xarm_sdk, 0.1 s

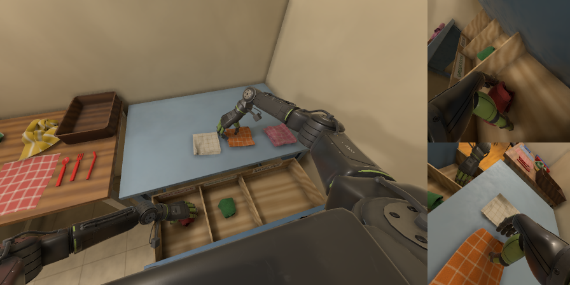R 554 -227 860, -1 -8 -100, 1 100 -8, 52, tips 15 13 124, 21 80 125, 4 80 125, -12 81 121, -27 83 109. L 272 80 656, 0 1 -100, -3 100 1, 96, tips 15 11 123, 21 -104 125, 4 -104 125, -13 -105 122, -28 -103 103. Base. Head -15 52. Camera 96 -20 1433, 59 -16 -79, -26 -97 0
right.set_servo_cartesian([554.3, -226.7, 860.2, -175.7, -0.4, 179.4])
right.set_gripper_position(459)
right.move_thumb(15.1, 13.5, 124.4)
right.move_index(20.9, 80.4, 125.3)
right.move_middle(3.6, 80.1, 125.4)
right.move_ring(-12.2, 81.1, 121.4)
right.move_little(-27.3, 82.9, 109.0)
left.set_servo_cartesian([271.8, 80.0, 656.4, 179.6, -0.2, -178.5])
left.set_gripper_position(850)
left.move_thumb(15.1, 10.7, 123.4)
left.move_index(20.7, -103.6, 124.9)
left.move_middle(3.7, -104.3, 125.4)
left.move_ring(-12.7, -104.7, 121.5)
left.move_little(-28.0, -103.1, 102.9)
base.move(0.0, 0.0, 0.0)
head.move(-15.1, 52.1)

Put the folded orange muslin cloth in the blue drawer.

right.set_servo_cartesian([554.5, -226.5, 860.3, -175.6, -0.4, 179.4])
right.set_gripper_position(458)
right.move_thumb(15.1, 13.6, 124.4)
right.move_index(20.9, 80.2, 125.3)
right.move_middle(3.6, 80.0, 125.4)
right.move_ring(-12.2, 80.9, 121.3)
right.move_little(-27.4, 82.8, 109.0)
left.set_servo_cartesian([271.4, 79.2, 671.5, 179.6, -0.2, -178.5])
left.move_thumb(15.2, 10.9, 123.8)
left.move_index(21.5, -103.4, 124.4)
left.move_middle(3.5, -104.0, 124.9)
left.move_ring(-12.7, -104.8, 121.2)
left.move_little(-28.0, -102.7, 102.8)
base.move(-0.1, 0.0, 0.0)
head.move(-15.2, 52.1)
